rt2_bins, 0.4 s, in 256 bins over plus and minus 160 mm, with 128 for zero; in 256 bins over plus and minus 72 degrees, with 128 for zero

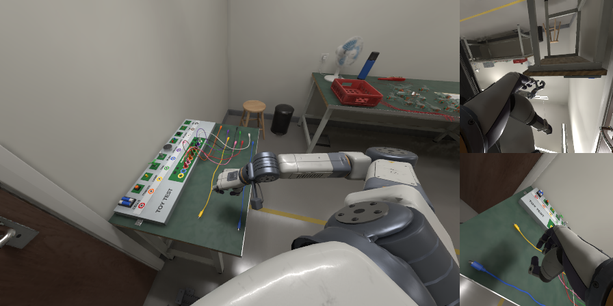R 397 -186 850, 15 -4 -99, 60 80 6, 9, tips 17 30 107, 17 65 108, 6 43 74, -10 40 66, -22 39 59. L 92 277 676, 68 -20 70, -24 85 47, 96, tips 15 12 123, 21 -106 124, 4 -106 125, -13 -107 122, -28 -104 102. Base. Head -30 44. Camera 121 -41 1375, 62 -35 -70, -50 -87 0

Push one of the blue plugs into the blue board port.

0 88 114 94 135 144 123 229 128 128 128 128 128 128 128 128 128 128 128 128 128 128 128 128 128 128 128 128 128 0 128 128 128 128 128 128 128 128 128 128 128 128 128 128 128 128 128 128 128 128
